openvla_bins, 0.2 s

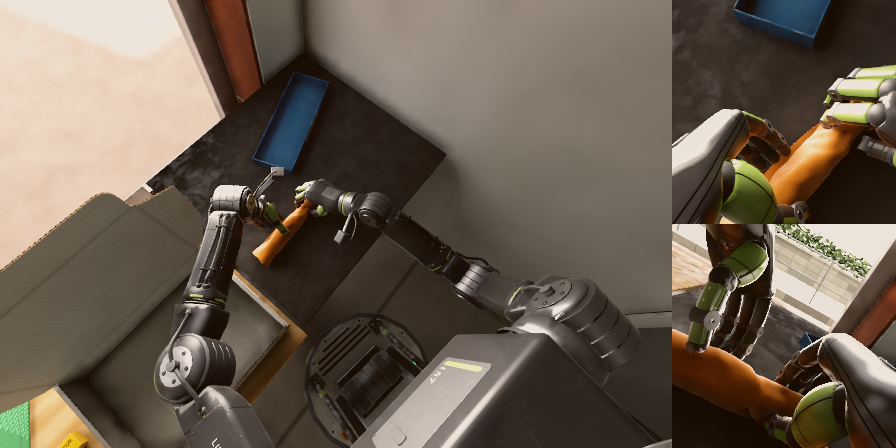R -84 -44 867, -48 25 84, -71 -67 -21, 21, tips 15 27 125, 21 63 125, 4 64 125, -13 64 122, -27 60 109. L -141 2 827, 47 55 69, 45 52 -73, 48, tips 15 -15 124, 21 -78 125, 4 -79 125, -13 -78 122, -28 -81 109. Base. Camera 835, 5 -33 -94

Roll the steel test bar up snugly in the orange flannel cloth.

125 126 128 110 149 121 16 128 127 129 128 128 128 128 128 128 128 128 128 128 128 128 116 135 116 147 119 123 144 128 128 128 128 126 128 128 128 128 128 126 128 128 127 128 128 128 128
